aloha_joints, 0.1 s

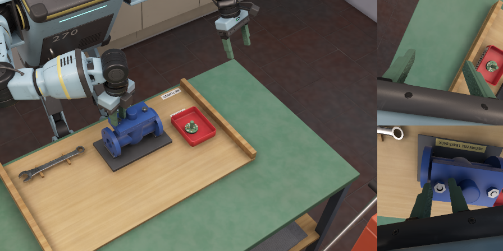R joints 123 22 -82 88 -86 100 -135, 530 -85 166, 0 -1 -100, -37 93 -1, 27. L joints 133 67 -85 112 -98 94 59, 520 371 226, 38 11 -92, 26 -97 -1, 80. Torso joints 394. Base. Camera 1468 -558 1341, -52 41 -75, 57 82 5
[2.319, 1.162, -1.476, 1.952, -1.704, 1.645, 1.022, 0.73, 2.149, 0.387, -1.434, 1.543, -1.494, 1.748, -2.356, 0.25, 0.394, 0.000, 0.000, 0.000]

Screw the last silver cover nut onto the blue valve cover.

[2.319, 1.162, -1.476, 1.953, -1.704, 1.645, 1.023, 0.73, 2.149, 0.387, -1.434, 1.544, -1.494, 1.748, -2.357, 0.00, 0.394, 0.000, 0.000, 0.000]
